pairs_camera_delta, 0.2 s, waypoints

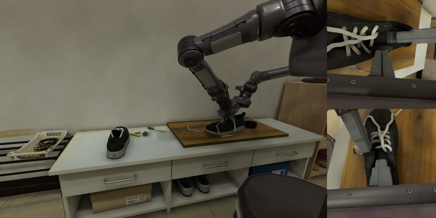R 451 30 1010, -58 81 -7, -43 -24 87, 0. L 420 53 963, 51 56 65, 73 -68 1, 1. Base. Camera 808, 2 -97 -25

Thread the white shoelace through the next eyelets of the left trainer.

R: position x=+0 y=+0 z=+0 grip=+1 | L: position x=-1 y=-1 z=+3 rotation rx=-5.2 ry=-0.9 rz=-2.0 grip=-1 | base forward=+0 left=+0 turn_left=+0.0
